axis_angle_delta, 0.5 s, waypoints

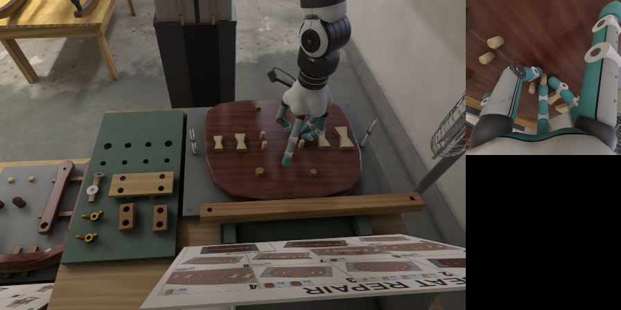R 485 265 906, 3 0 -100, 16 99 0, 19, tips 0 -17 146, 106 -35 135, 10 14 147, -11 15 146, -105 -34 136. Base. Camera 958 70 1435, -61 4 -79, 6 100 1

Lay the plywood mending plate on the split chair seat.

position: 0.0 0.1 2.2; gripper: 1.9; thumb: 0.0 -0.1 0.1; index: 0.6 -0.2 -0.6; middle: 0.0 0.1 0.0; ring: 0.0 0.0 0.0; little: -0.7 -0.3 -0.6
base: 0.0 0.0 0.0
